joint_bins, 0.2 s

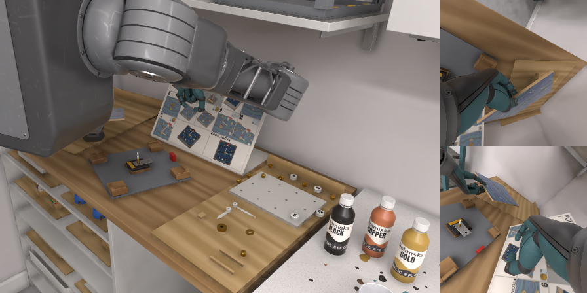R joints 62 29 -69 76 82 -57 -30, 611 -62 1075, 0 0 -100, 39 92 0, 19, tips 16 23 106, 17 71 108, 6 44 74, -10 41 66. L joints 36 39 -79 109 -13 -97 -75, 498 240 1029, 83 56 9, -7 -5 100, 2, tips 16 -48 122, 23 -65 124, 6 -65 124, -10 -43 56. Torso joints 621. Base. Camera -440 -502 1522, 85 27 -45, 33 -94 6

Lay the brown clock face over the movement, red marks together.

128 128 128 128 128 128 128 51 128 128 128 128 128 128 128 128 128 128 128 128 126 139 118 146 119 141 122 0 128 128 128 128 128 128 128 128 128 128 128 128 128 128 128 128
